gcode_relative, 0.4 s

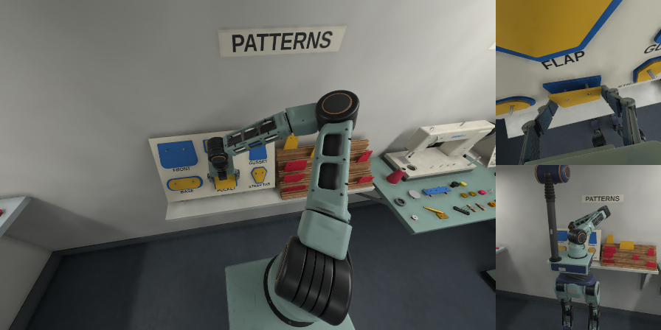R 490 146 137, 31 -1 -95, -1 -100 1, 98. Base. Head -10 48. Camera -2 121 771, 66 -12 -74, -18 -98 0

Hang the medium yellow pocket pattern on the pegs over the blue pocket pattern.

G91 G1 X3.0 Y0.3 Z-1.4 A0.0 B0.0 C0.0 S86.0
